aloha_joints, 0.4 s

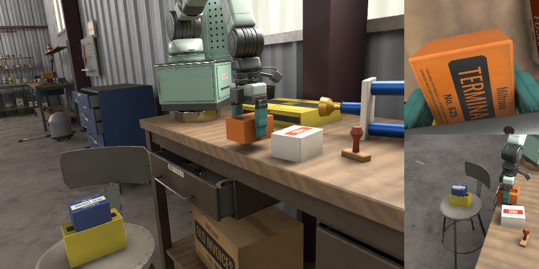R joints -44 59 -4 92 6 30 73, 394 318 932, 0 0 -100, 60 80 0, 82. Camera 1166 509 1122, -89 -38 -24, -37 92 -8
[-0.765, 1.026, -0.062, 1.597, 0.110, 0.519, 1.281, 0.88]

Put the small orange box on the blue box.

[-0.768, 0.987, -0.066, 1.610, 0.110, 0.545, 1.282, 0.85]
